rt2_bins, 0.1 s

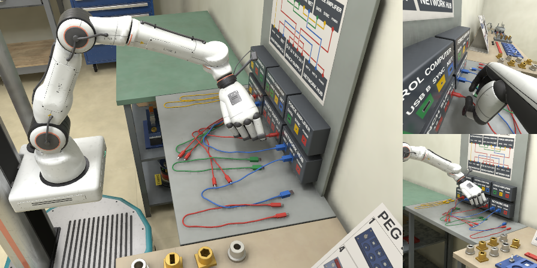R 742 -109 71, 45 -3 -89, -5 -100 1, 5, tips 24 48 154, 25 86 157, 9 62 105, -14 57 94, -30 56 85. Base. Camera 428 -953 775, 11 78 -62, 99 -16 -3

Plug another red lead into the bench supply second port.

0 115 128 132 128 128 126 247 128 128 128 128 128 128 128 128 128 128 128 128 128 128 128 128 128 128
